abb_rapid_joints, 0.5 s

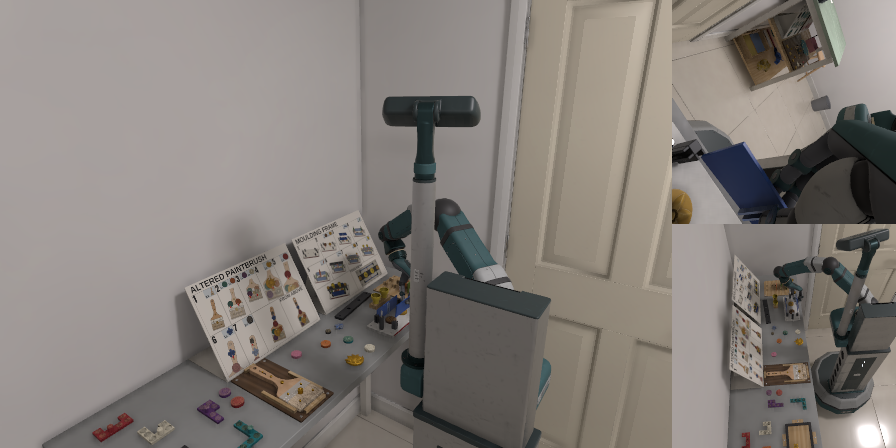R joints -61 47 76 100 142, 277 404 90, -42 0 -91, 0 -100 0, 5, tips 15 37 125, 24 56 126, 6 57 126. Torso joints 614. Base. Camera -976 -302 870, 74 59 -33, 62 -79 -3
MoveAbsJ [-60.7,47.5,75.7,100.3,142.4], vmax, fine, tool0;
g_MoveTo 4.7;
Set_thumb [14.7,37.0,124.6];
Set_index [24.2,56.1,125.9];
Set_middle [6.0,57.3,125.6];
Set_torso [613.5];
Set_base [0.0,0.0,0.0];

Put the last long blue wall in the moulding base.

MoveAbsJ [-60.8,50.0,73.6,102.4,144.8], vmax, fine, tool0;
g_MoveTo 0.0;
Set_thumb [15.7,45.1,122.9];
Set_index [23.2,51.7,124.5];
Set_middle [6.0,53.4,123.8];
